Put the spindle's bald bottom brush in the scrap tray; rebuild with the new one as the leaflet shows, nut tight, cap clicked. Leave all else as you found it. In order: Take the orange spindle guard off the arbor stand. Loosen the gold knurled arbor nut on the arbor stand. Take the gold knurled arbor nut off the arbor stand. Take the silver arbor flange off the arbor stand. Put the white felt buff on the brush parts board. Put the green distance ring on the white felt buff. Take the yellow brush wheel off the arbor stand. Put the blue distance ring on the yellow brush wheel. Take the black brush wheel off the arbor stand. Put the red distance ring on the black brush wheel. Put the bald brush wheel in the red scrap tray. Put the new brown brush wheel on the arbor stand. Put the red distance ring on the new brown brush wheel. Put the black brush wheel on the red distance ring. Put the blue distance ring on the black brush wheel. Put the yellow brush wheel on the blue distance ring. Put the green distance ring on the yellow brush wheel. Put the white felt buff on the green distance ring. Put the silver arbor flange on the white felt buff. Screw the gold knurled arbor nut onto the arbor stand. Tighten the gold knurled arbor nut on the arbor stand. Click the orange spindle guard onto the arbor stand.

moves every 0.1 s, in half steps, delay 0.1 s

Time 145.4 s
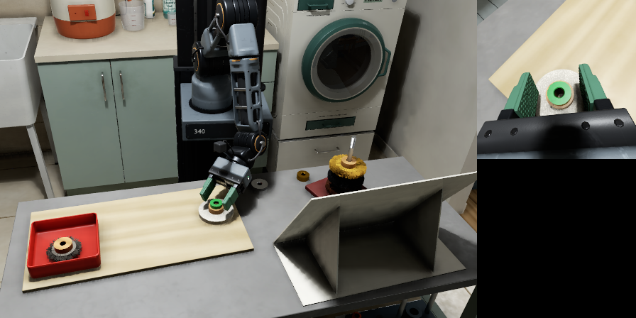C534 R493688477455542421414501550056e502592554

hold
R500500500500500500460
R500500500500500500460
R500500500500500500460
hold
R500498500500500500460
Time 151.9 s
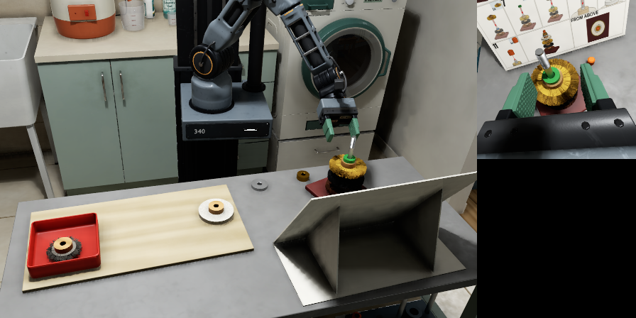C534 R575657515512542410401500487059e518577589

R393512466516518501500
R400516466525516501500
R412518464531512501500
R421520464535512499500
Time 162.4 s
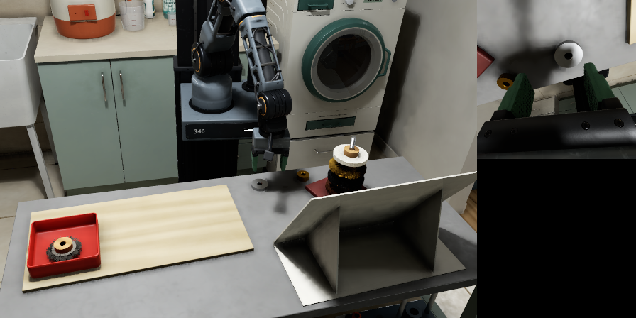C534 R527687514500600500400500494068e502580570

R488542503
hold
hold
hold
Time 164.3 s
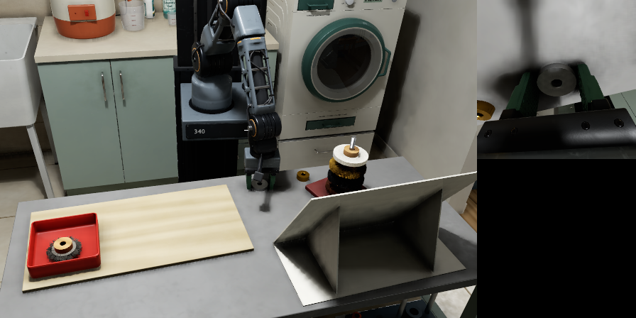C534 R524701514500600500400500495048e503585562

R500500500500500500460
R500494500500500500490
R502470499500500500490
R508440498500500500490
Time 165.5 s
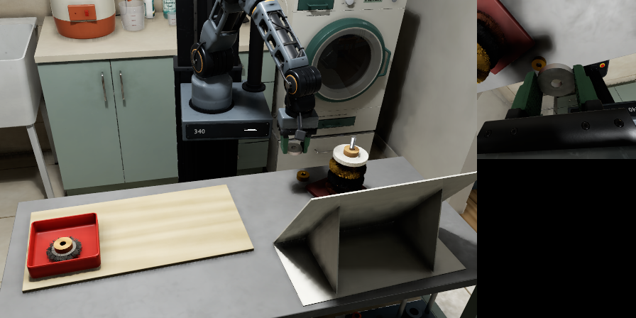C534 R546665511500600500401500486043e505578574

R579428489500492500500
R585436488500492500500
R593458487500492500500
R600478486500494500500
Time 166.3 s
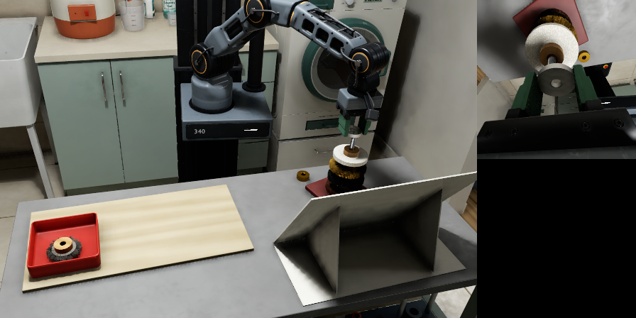C534 R581649507500600500403499476043e522591568

hold
hold
hold
R497508499
R497514499
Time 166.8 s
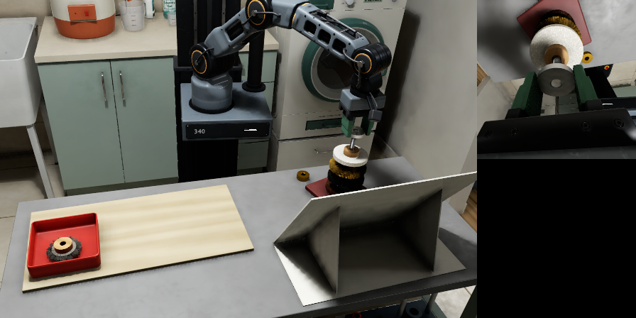C534 R582649507500600500403500476043e524592567

R497520499
R500522500
R500532500
R500540500
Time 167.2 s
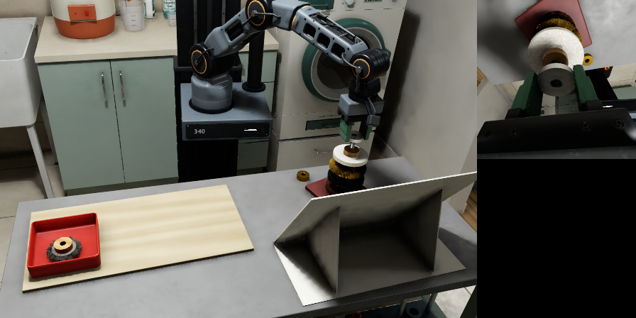C534 R582653507500600500403500476043e524592567

R500538500
R498528501
R500516500
hold
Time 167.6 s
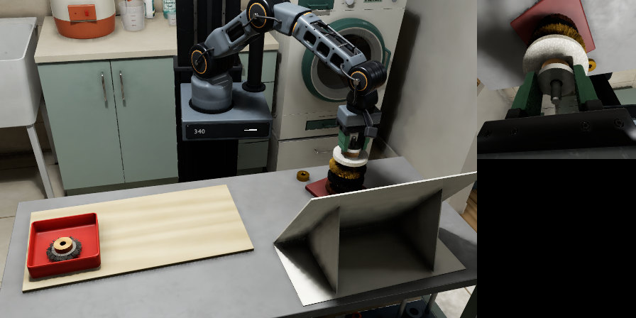C534 R582661507500600500403500476043e524593566

R500502500
hold
R500502500500500500516
hold
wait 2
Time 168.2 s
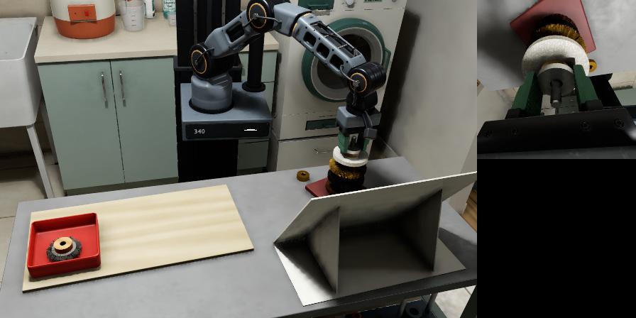C534 R582661507500600500403500476043e525593566

hold
hold
R500494500
R500466500
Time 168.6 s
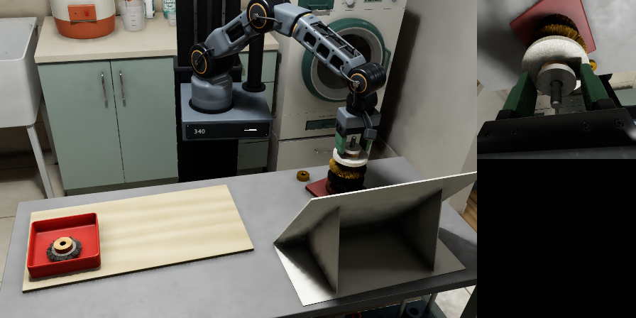C534 R582662507500600500403500476059e525594566

R496436502
R477428517
R453442536
R432480552
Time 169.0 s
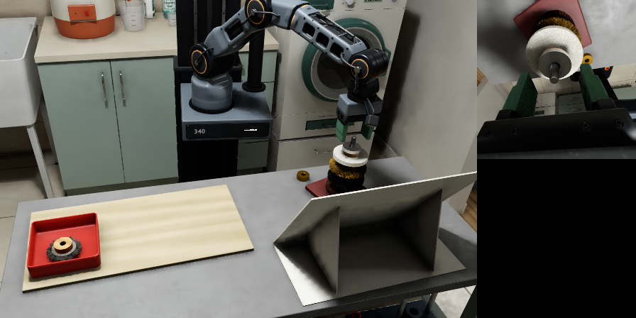C534 R579650509500600500403500476059e519586571

R425522557
R437566550
R453592536
R464606528
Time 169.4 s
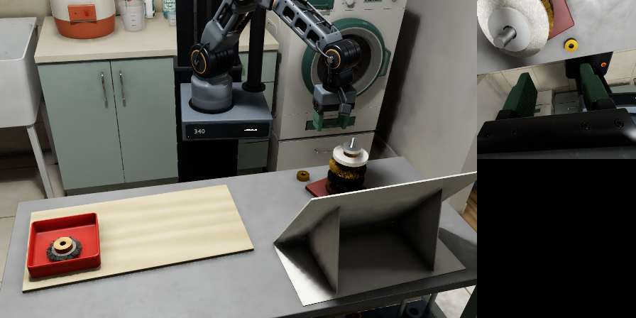C534 R565657520500600499403500476059e511578578

R469608523
R473610522
R475610518
R483598515
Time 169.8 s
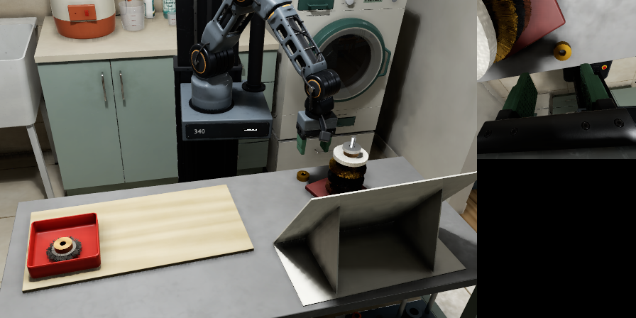C534 R559678524500600500403500476059e513580576

R489578510
R495546504
hold
hold
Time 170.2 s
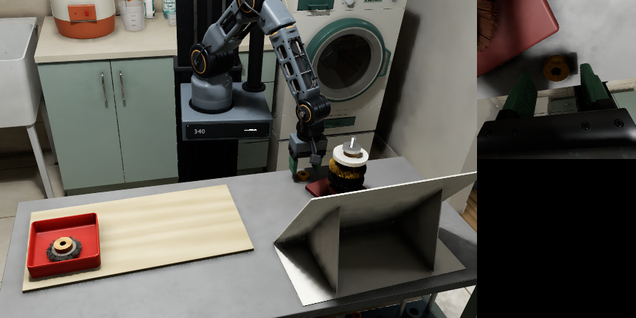C534 R556695526500600500403500476059e517585571

hold
R500524500
R500544500
R500534500
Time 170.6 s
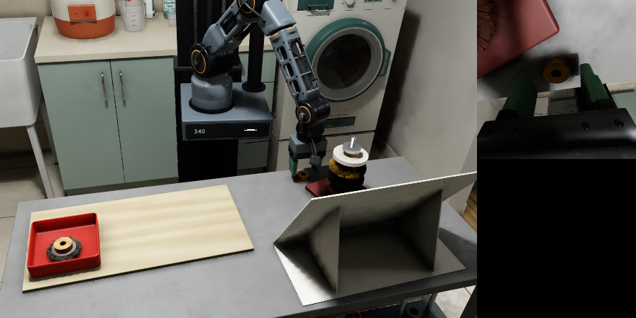C534 R556696526500600500403500476059e518586570

hold
hold
hold
R500500500500500500460
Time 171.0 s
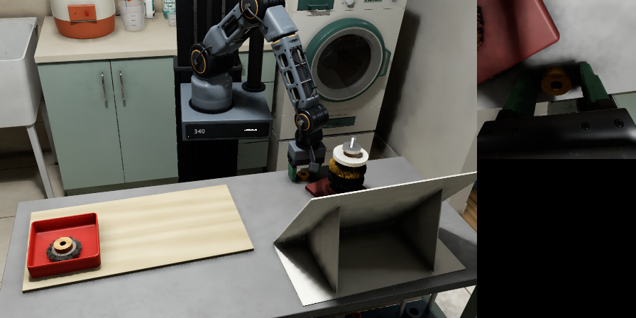C534 R556701526500600500403500476059e519588568

R500500500500500500460
R500500500500500500460
R500500500500500500460
R500500500500500500460
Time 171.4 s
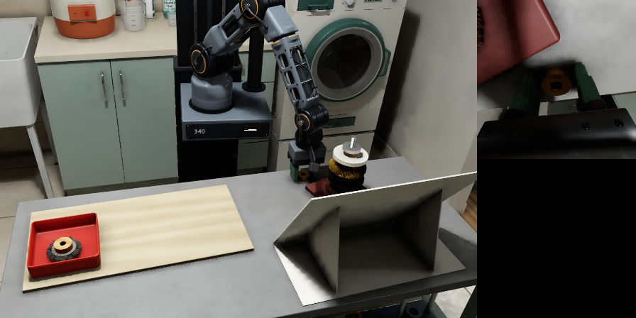C534 R556701526500600500403500476043e519588568

R500500500500500500461
hold
hold
R500496500
R500472500
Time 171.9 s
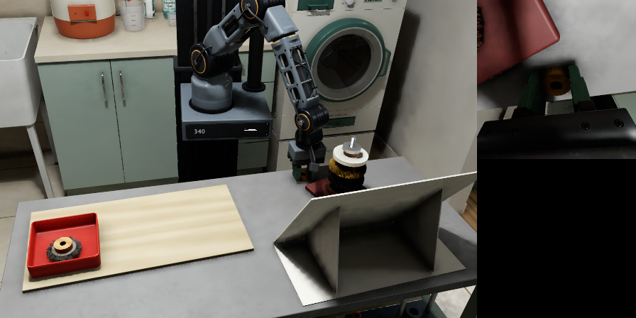C534 R556701526500600500403500476032e519588568

R501442497
R507416492
R515404489
R521400483
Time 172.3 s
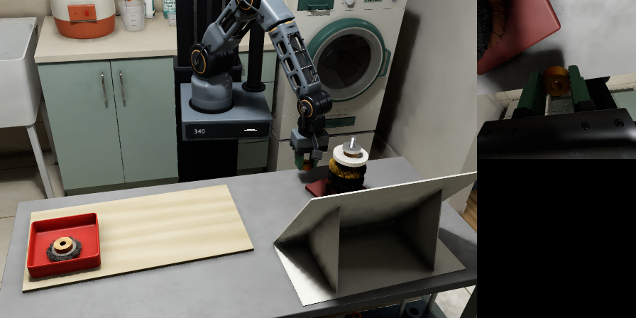C534 R557687525500600499403500476032e516584572

R525398482
R526400481
R526402481
R528406476
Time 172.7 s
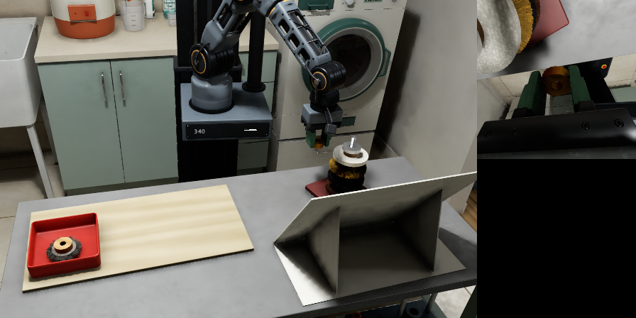C534 R563666522500600500403500476032e512579577

R538412469
R555434456
R566460449
R566486449
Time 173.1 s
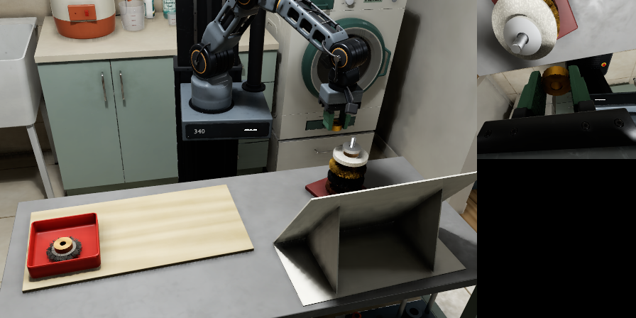C534 R572649514500600500403500476032e514581576

R555502458
R533504476
R511502490
hold
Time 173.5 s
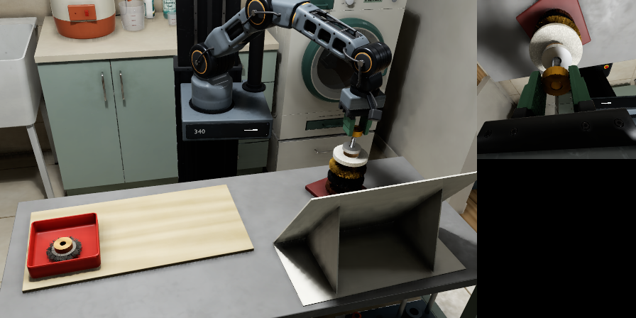C534 R582649507500600500403500476032e523592567

hold
R500506500
R500514500
R500518500
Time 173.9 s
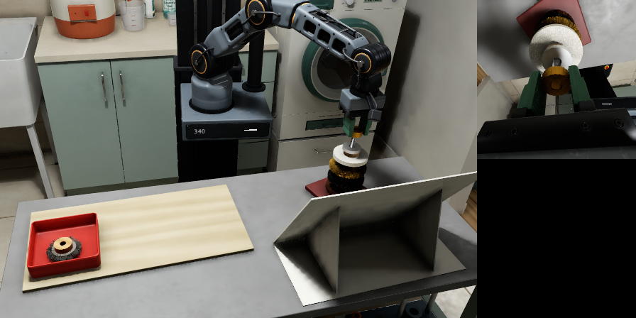C534 R582650507500600500403500476032e523592567

R500520500
R498520501
R498520501
R499518498
